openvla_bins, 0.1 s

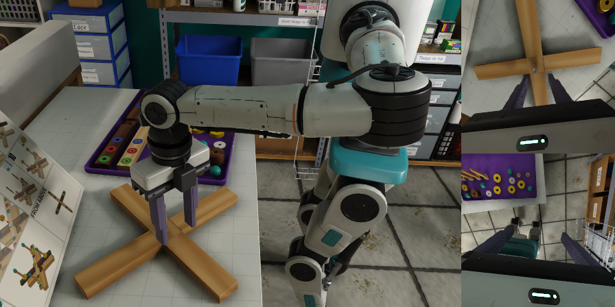R 155 -456 1049, -3 82 57, 30 -54 79, 128. L -101 139 689, -3 82 57, 72 -38 59, 55. Base. Camera 568, 3 -82 -57

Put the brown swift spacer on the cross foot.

128 128 128 128 128 128 255 130 113 125 128 128 128 109 128 128 128
